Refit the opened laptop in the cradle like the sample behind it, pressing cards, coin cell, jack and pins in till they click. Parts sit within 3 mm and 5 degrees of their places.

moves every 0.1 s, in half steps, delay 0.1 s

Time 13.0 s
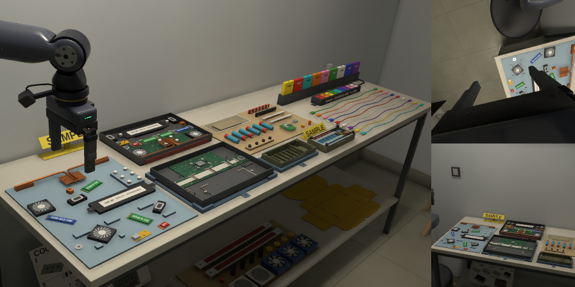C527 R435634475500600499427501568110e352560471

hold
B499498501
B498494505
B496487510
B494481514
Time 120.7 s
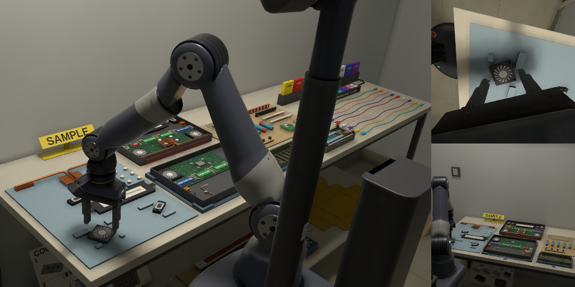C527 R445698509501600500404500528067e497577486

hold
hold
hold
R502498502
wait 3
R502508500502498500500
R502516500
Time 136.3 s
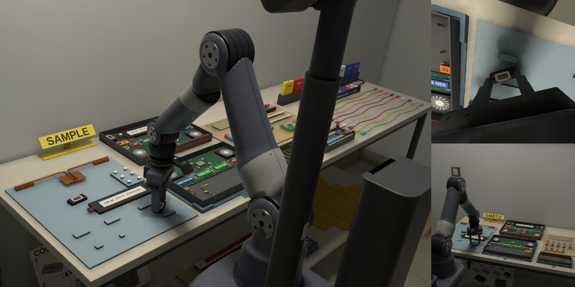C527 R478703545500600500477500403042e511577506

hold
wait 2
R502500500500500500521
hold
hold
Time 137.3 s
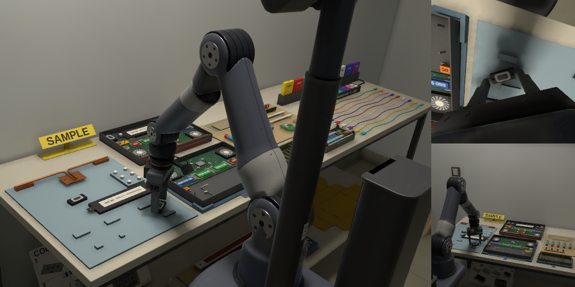C527 R478703545501600500477500403063e511577506

R502482500
R502474500
R502472498
R502478500
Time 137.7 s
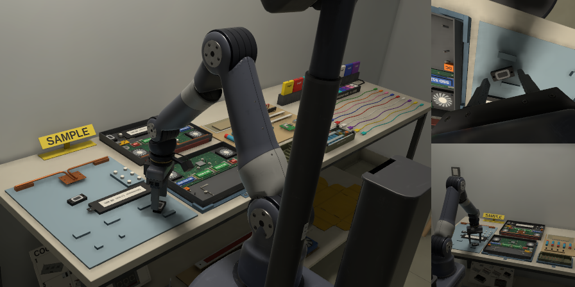C527 R478698545500600500477500403063e513575504

R502488500
hold
hold
hold
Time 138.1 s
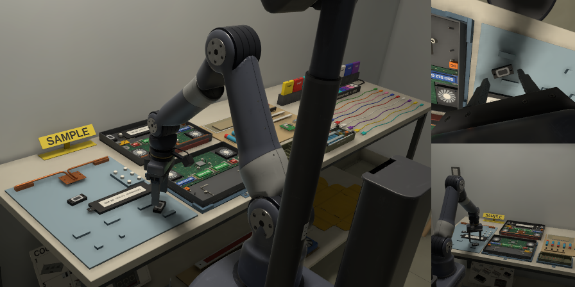C527 R478697545501600500477500403063e514574503

R504508500
R506516500
R506524500
R504526498
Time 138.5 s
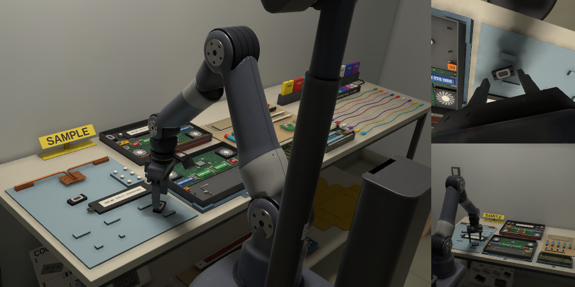C527 R479701545501600500477500403063e513576505

R502518500
R502508500
R502504500
hold
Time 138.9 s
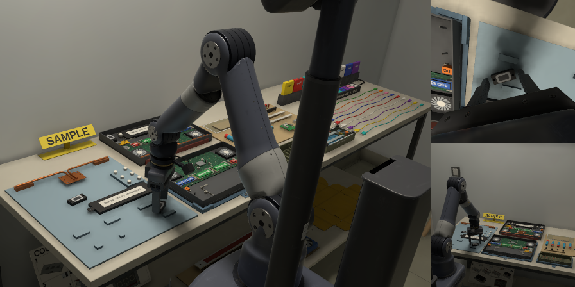C527 R479703545501600500477500403063e512577507

hold
R502498498500500502479
hold
hold
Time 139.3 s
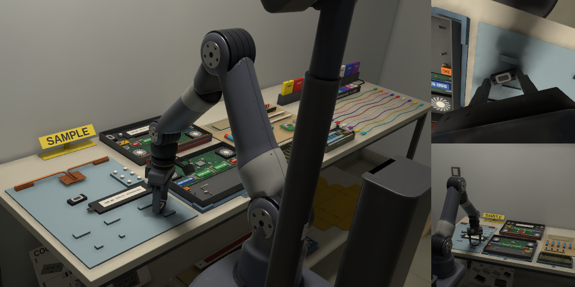C527 R479703545500600500477500403051e512577506

hold
hold
R500500500
hold
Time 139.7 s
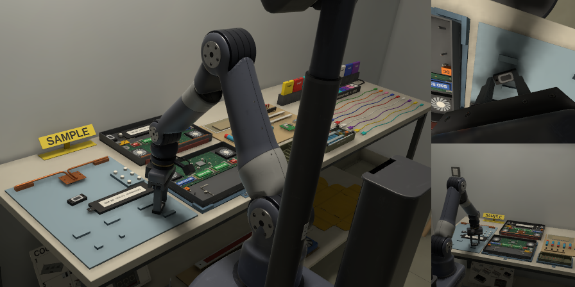C527 R479703545500600500477500403042e512577506

hold
R500500500500500500521
hold
hold
hold
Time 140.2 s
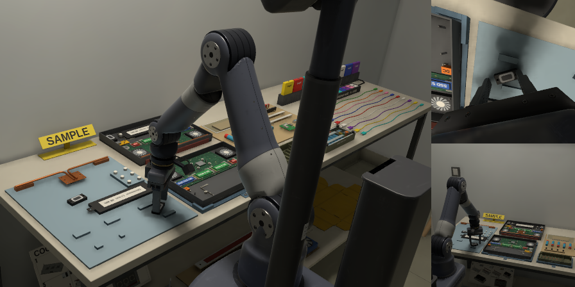C527 R479703545500600500477500403063e512577507

hold
hold
R502494500
R502482500
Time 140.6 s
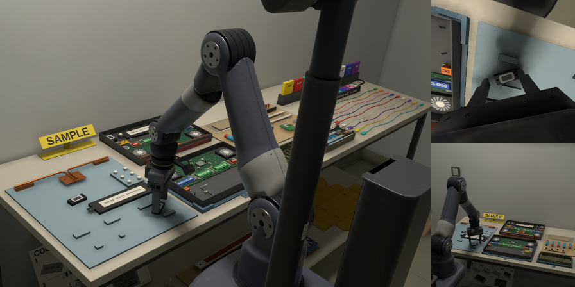C527 R479703545500600500477500403063e512577506

R502474500
R502470500
R502476500
hold
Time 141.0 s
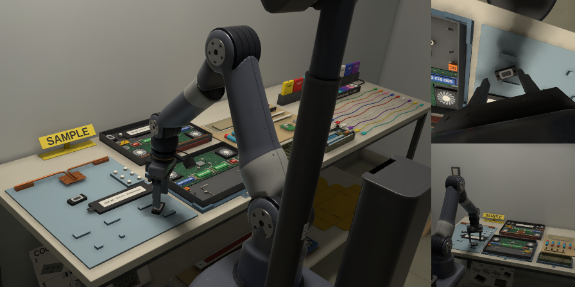C527 R479697545500600500477500403063e514574503

hold
hold
R495498492
R493498488502498500500
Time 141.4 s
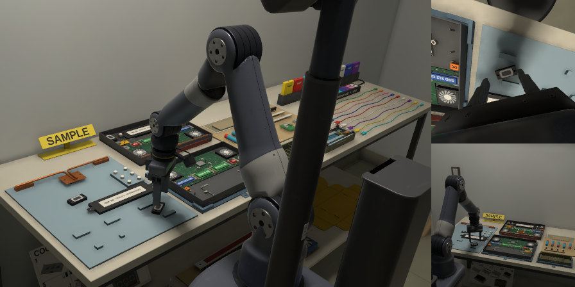C527 R479697544500600500477500403063e514574503

R495500492
hold
hold
hold
R502506498
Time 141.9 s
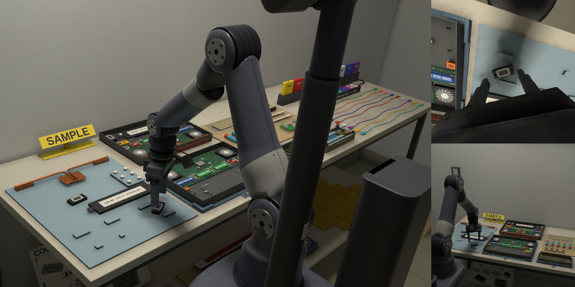C527 R478697544500600501478501402063e514574502

R504516496
R502524498
R502524500
R502518500
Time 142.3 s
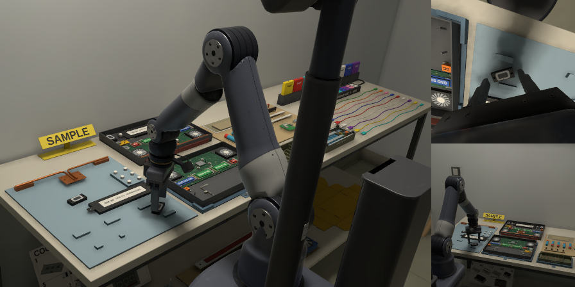C527 R478702543500600501478501402063e512576505

R502508500
R500502500
hold
R502500500498500500479
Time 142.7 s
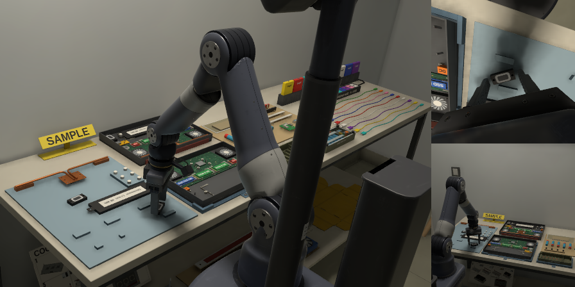C527 R478703543500600501478501402063e511577505

hold
R502498500500500500500
hold
R502502498
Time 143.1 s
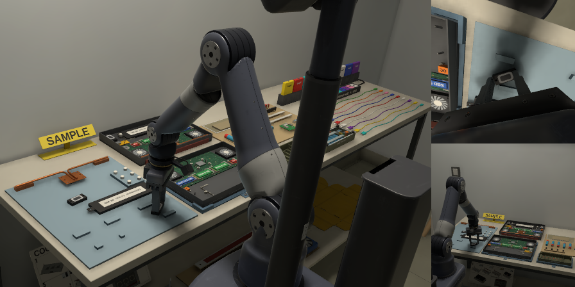C527 R478703543500600500478500402042e511577505

hold
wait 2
R502500500500500500521
hold
hold
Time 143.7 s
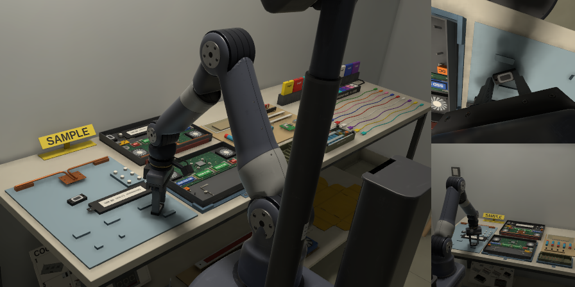C527 R478703544500600500478500402053e511577506

R500500498
hold
hold
R500500498
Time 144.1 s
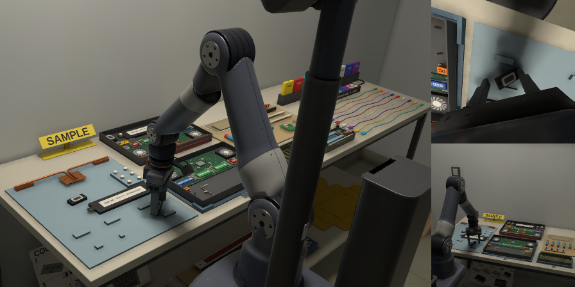C527 R478703543500600500478500402063e511577505

R500500494
R500500494
R500502496
hold
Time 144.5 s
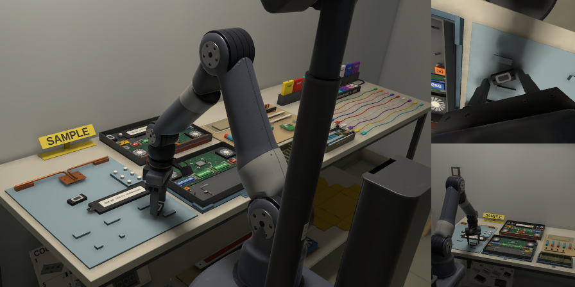C527 R478703542500600500478500402063e511577505

hold
R502500500500500500479
hold
hold
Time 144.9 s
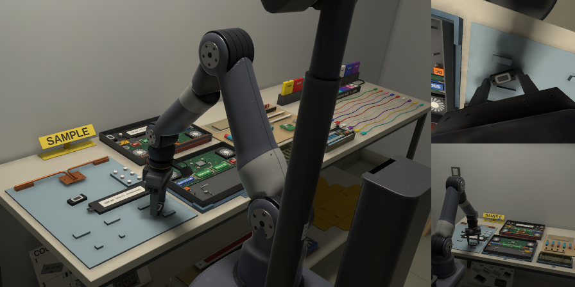C527 R478704542500600500478500402052e511577505

hold
hold
hold
R500488500
R500474500
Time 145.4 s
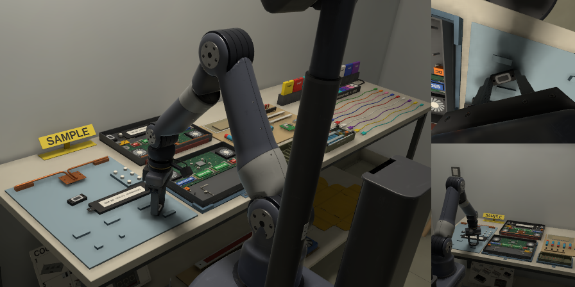C527 R478702542500600500478500402051e511576505

R502456500
R506442502500494500500
R523438510498474500500
R546444525496454500500
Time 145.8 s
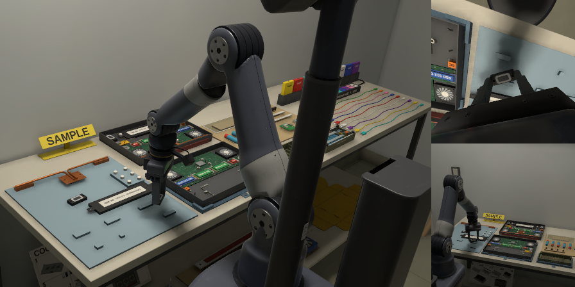C527 R481690544500600499491499400051e517571500

R575464540494432500500
R598486551492416499500
R600498553492412497500
R588502548494418496500
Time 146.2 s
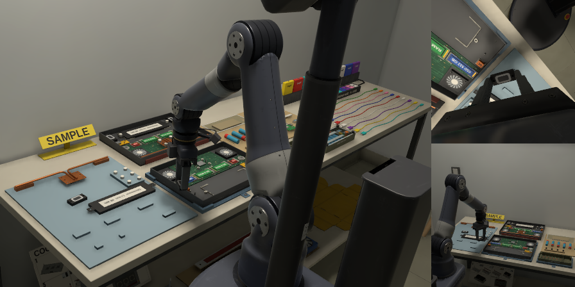C527 R499687553502600494543494410051e526570503

R561510534498438496500
R535520517498460496500
R517528507500480498500
R504530502
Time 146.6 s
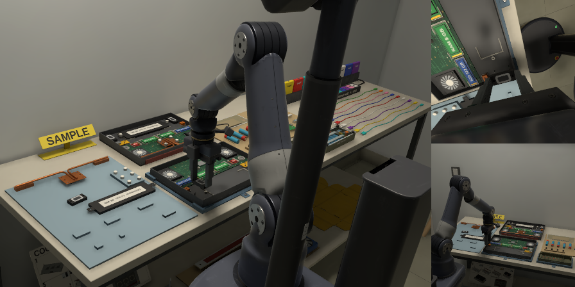C527 R508692558506600494570491429051e528572508

R500524498
R500518498500500500500
R500510500
R500504500
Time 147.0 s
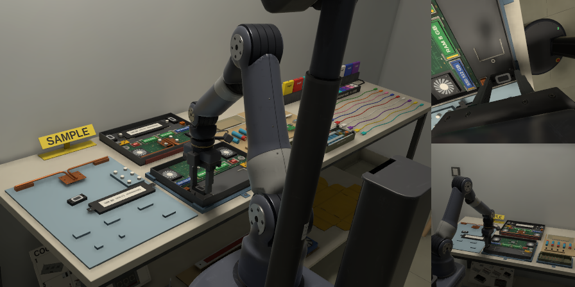C527 R508695558506600494570491429051e527574510

hold
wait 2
R502502500
R502506500
R502510500
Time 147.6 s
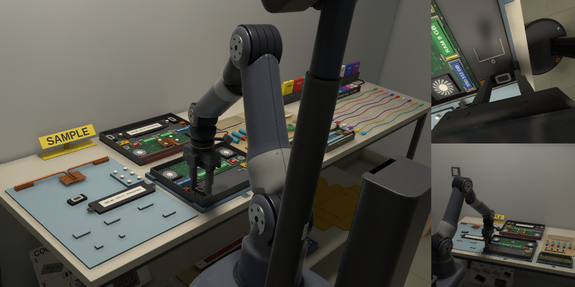C527 R508696558506600494570491429051e527574511

R502510500
R502508500
R500508498
R500508498
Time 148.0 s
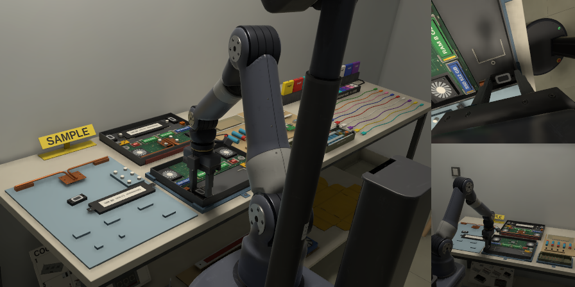C527 R508698558506600494570491429051e526575512

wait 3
R502498500500500500510
R502498500500500500507
hold
hold
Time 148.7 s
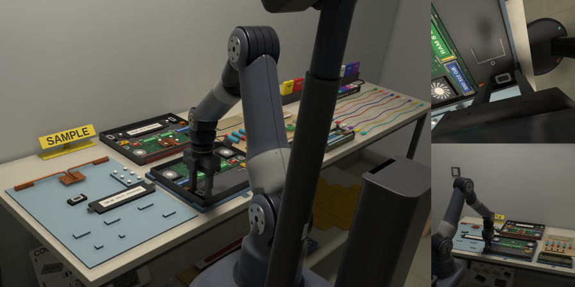C527 R508699558506600494570491429051e526575513

hold
hold
hold
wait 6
R500490500
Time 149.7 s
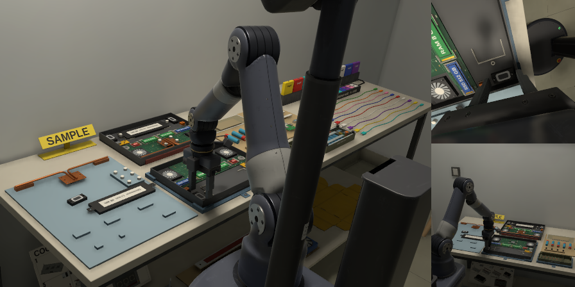C527 R508699558506600494570491429058e526575513

R498476498
R488456497500504500500
R471444494500512500500
R437452491502528502500
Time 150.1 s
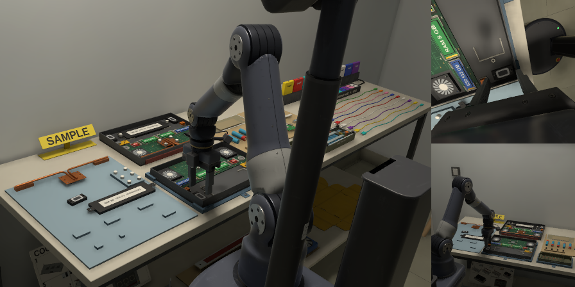C527 R506692558506600494568491428058e527572507

R405470485502544502506
R382488481502558502500
R372498480502564502500
R366500480504568502500
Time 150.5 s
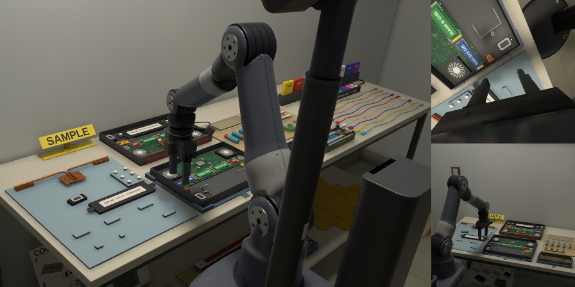C527 R484686555503600494539494408064e517574505

R368500480504568502500
R368500480504568502500
R368500482504570502500
R368500482504570502500
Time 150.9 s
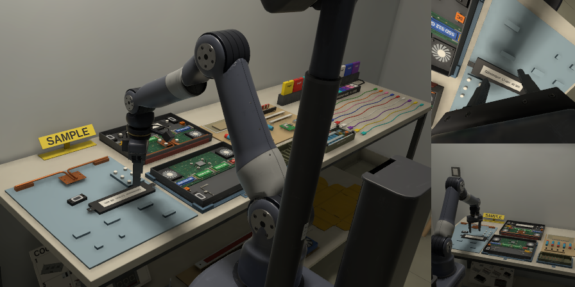C527 R455686551500600497489497401064e503581505

R372500482504566502500
R382504483504558500500
R403510485504548500500
R435524489502534500500
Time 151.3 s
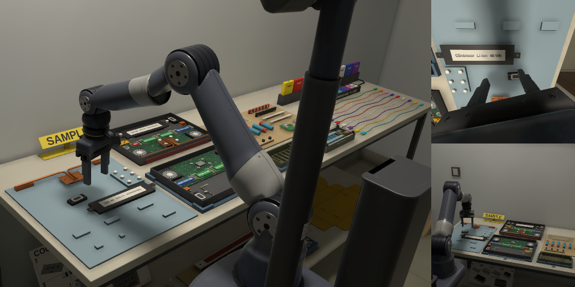C527 R425688547501600501442501419064e488592504

R467534494500518502500
R488536499
R500530502
R504522500500500500500
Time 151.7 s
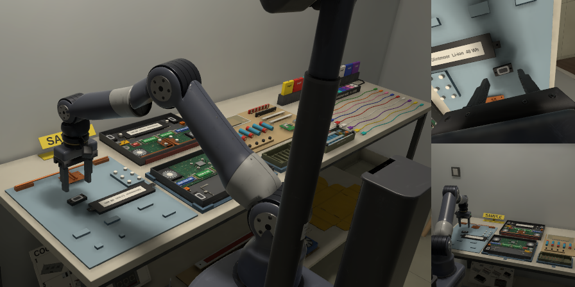C527 R421695546500600501436501423064e484598505

R502514500
R502508500
hold
hold
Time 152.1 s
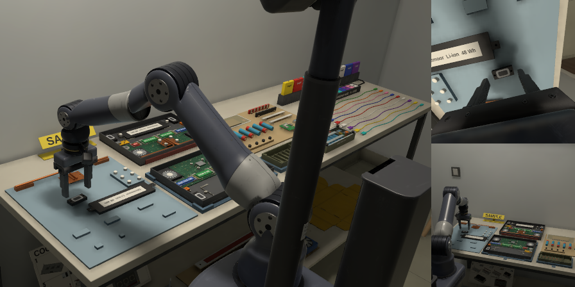C527 R421698546500600501436501424064e483599506

hold
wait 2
R502506500
R502516500
R502522498
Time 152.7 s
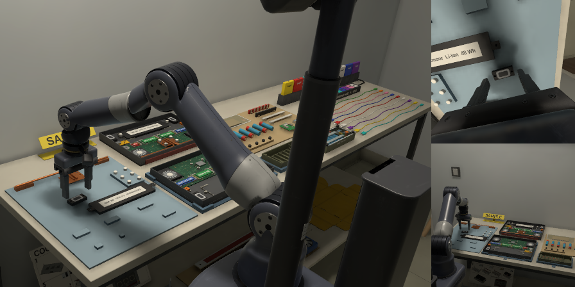C527 R421700546500600501436501424064e483600506

R502524498
R502516500
R502508500
hold
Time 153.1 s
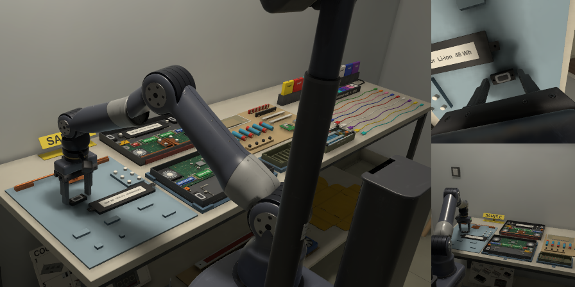C527 R421704546500600501436501424064e482602506

hold
R504498500500500500479
hold
hold
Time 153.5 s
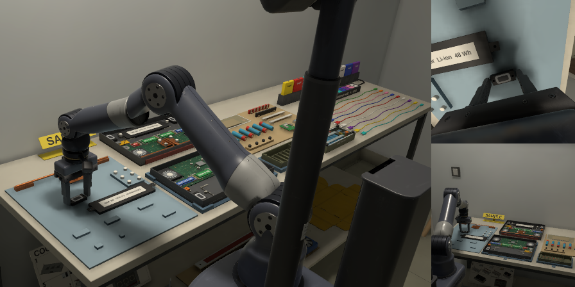C527 R421704546500600501436501424051e482602506

hold
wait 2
R502488500
R502474500
R502454500
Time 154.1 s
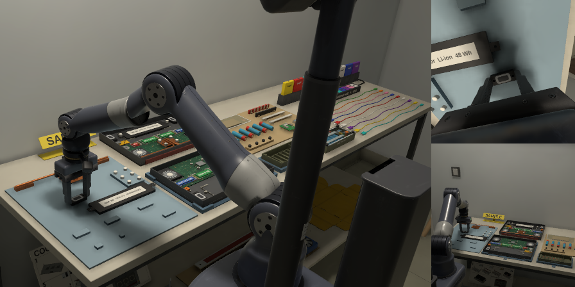C527 R421701546500600501436501424051e482600506

R506440504500498502500
R527436512500496502500
R552442522500492500500
R581462536500486500500
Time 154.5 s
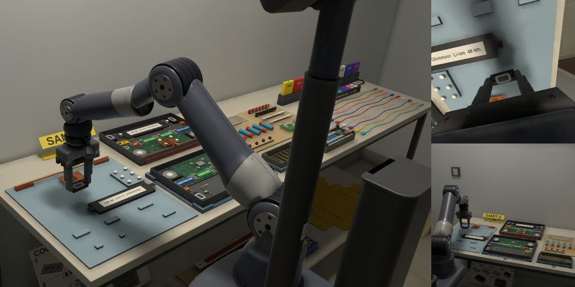C527 R426689549499600501438500421051e489592505

R606482548498478500500
R618494555498470500500
R625498557498464500500
R622498555498460500500
